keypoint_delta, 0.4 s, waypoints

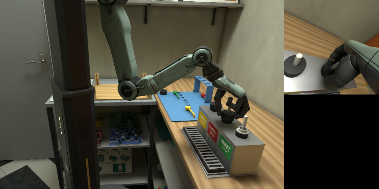R 363 358 720, 3 100 -2, 95 -4 -31, 44, tips 19 24 148, 31 87 150, 8 88 150, -13 52 68. Base. Camera 533, 1 37 93, 100 -3 0

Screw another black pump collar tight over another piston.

R499499501517500501482500495t502518496i498491499m500491498r500500500 B500500500
